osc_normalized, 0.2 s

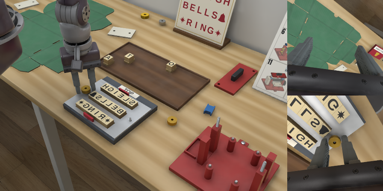R 314 -201 839, 0 1 -100, -58 82 0, 30. L 459 199 1052, 0 0 -100, 0 100 0, 94. Base. Camera -277 -563 1396, 71 23 -66, 30 -95 -1

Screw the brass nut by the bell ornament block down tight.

[0.002, -0.002, -0.004, -0.001, 0.002, 0.040, 0.18, 0.000, 0.000, 0.000, 0.000, 0.000, 0.000, -1.00, 0.000, 0.000, 0.000]
